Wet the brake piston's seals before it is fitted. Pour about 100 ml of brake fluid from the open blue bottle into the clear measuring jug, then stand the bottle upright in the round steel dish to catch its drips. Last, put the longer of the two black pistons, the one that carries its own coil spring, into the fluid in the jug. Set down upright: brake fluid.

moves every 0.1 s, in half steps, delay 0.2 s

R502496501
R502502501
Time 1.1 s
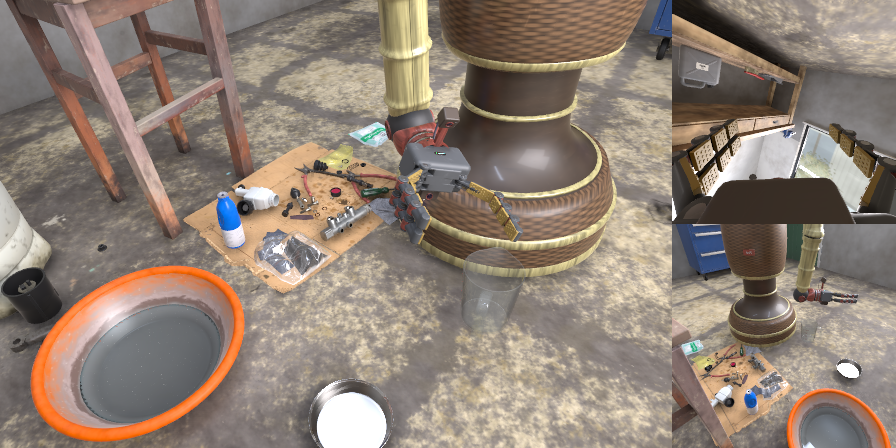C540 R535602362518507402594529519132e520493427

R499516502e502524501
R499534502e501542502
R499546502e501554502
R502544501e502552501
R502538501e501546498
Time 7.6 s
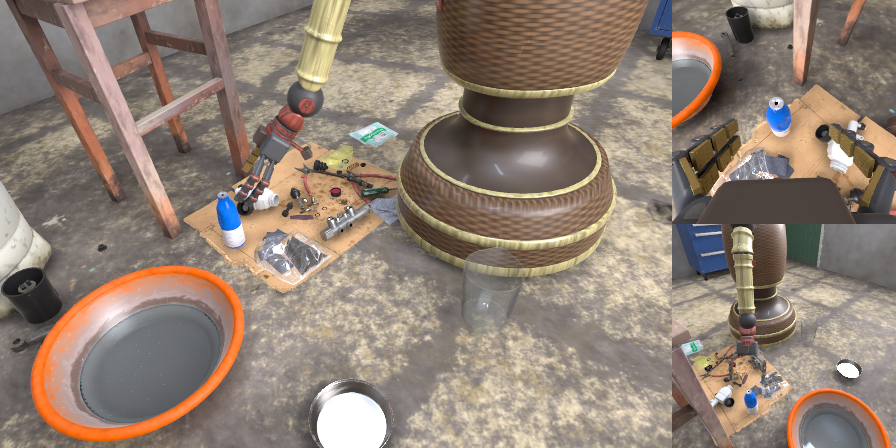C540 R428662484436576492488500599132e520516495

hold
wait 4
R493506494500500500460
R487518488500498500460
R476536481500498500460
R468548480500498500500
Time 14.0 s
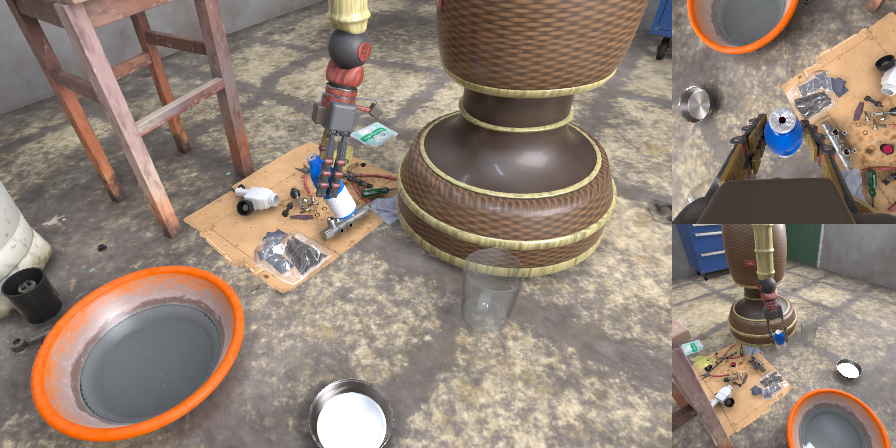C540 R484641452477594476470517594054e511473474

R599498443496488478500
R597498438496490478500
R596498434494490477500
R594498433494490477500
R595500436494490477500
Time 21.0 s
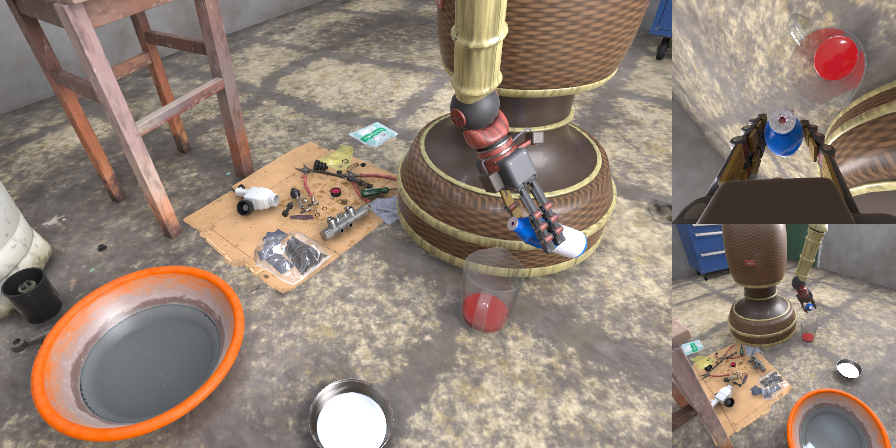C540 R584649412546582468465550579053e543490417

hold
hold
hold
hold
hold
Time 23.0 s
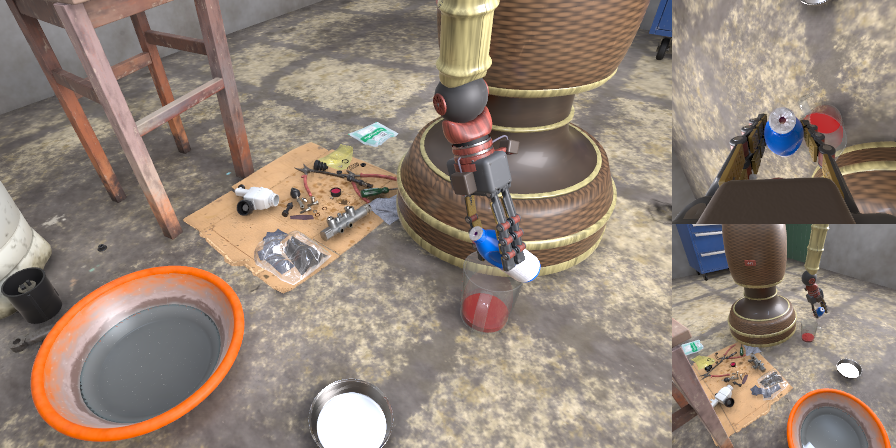C540 R557642394523590464445543572053e541477419

R407492438493492531500
R407496438493492531500
R406496438491494531500
R407504438491494531500
R411514441491494531500
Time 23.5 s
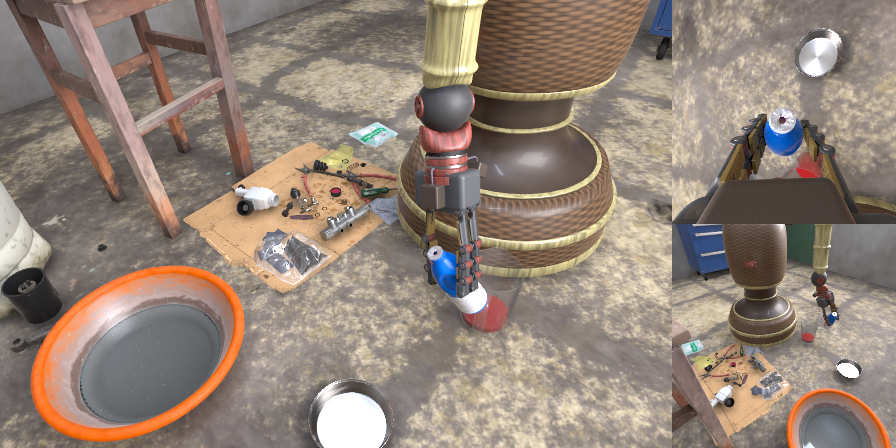C540 R533641378502591459431531565053e541475422

R412524444493494531500
R414534444492494529500
R419546448492494529500
R423554451492494527500
R430562455493494525500
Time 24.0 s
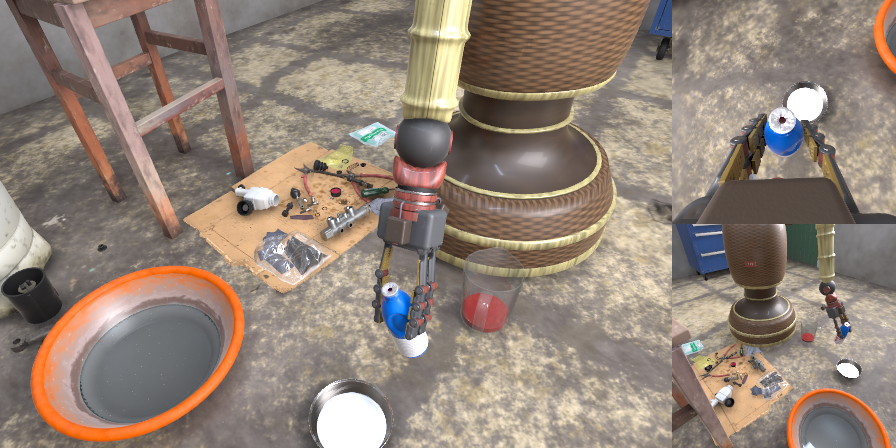C540 R511647363483586452421517559053e541487425

R434564456493496523500
R443562465494496521500
R452552470495496517500
R466536480496498513500
R479522488497498510500
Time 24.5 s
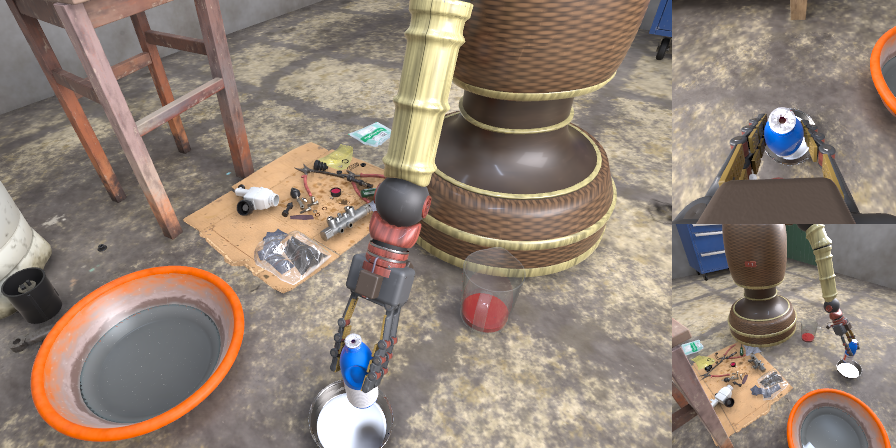C540 R494663352469579447416504555053e541514429

R491508495e510538515
Re507524512
hold
hold
R500496500
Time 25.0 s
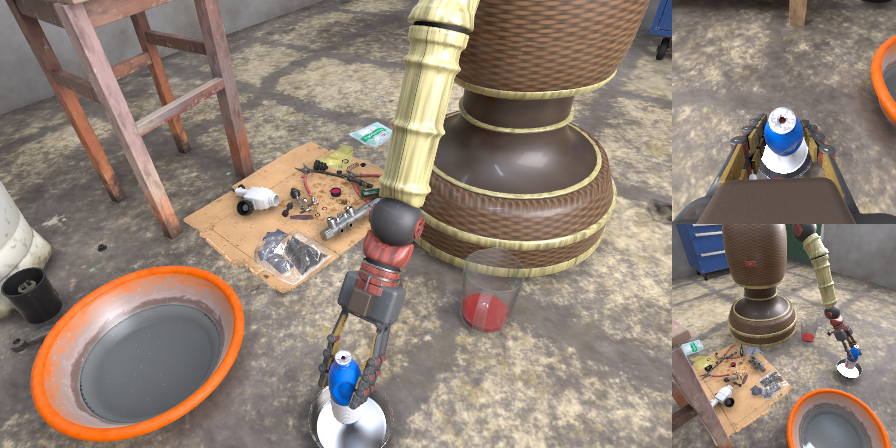C540 R490668349465577446416500554053e543525432

R500498500
R500502500
R501506502
R501508502
R501508502
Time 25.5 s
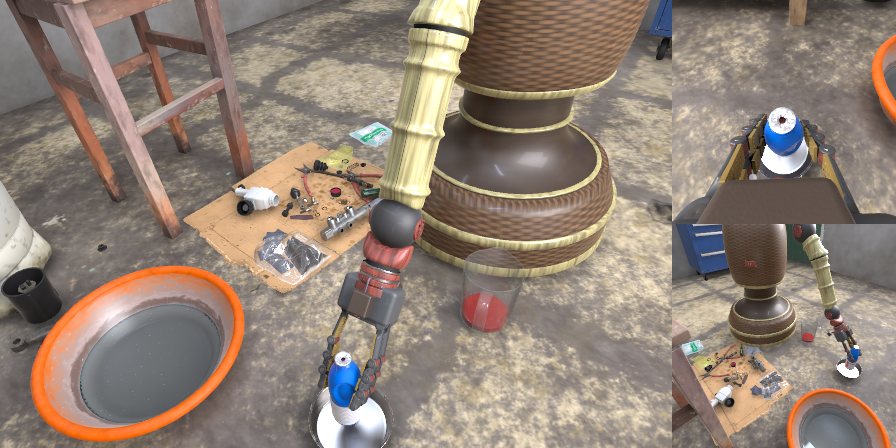C540 R489669349465577446416500554053e543526432

R500506500
R501508502
R501506502
R500504500
R500506500
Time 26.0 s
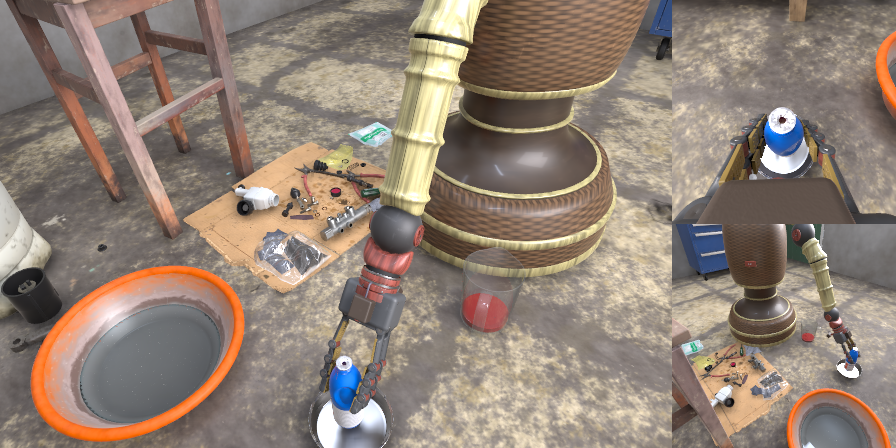C540 R490672349465577446416500554053e543530433

R500508500
R500506500
R501508502
R501506502
R502508501
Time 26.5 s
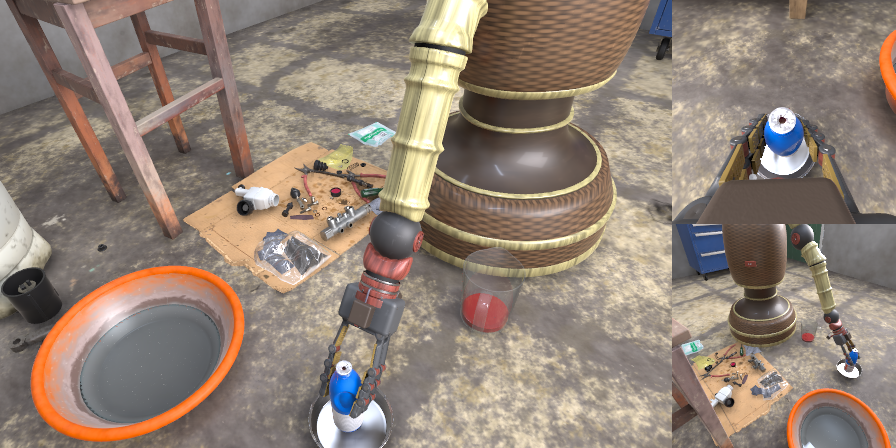C540 R489675349465577446416500554053e544534434

R500506500
R502508501
R499506502
R501508502
R501494502
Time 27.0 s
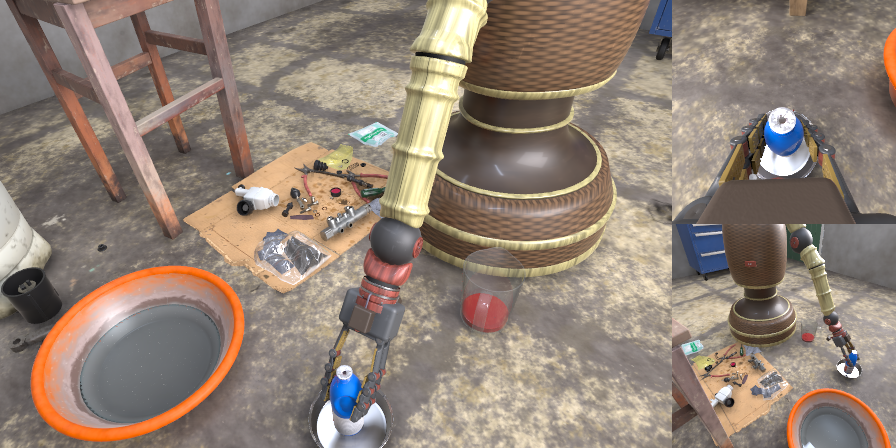C540 R489678349465577446416500554053e545538435

hold
hold
hold
hold
hold
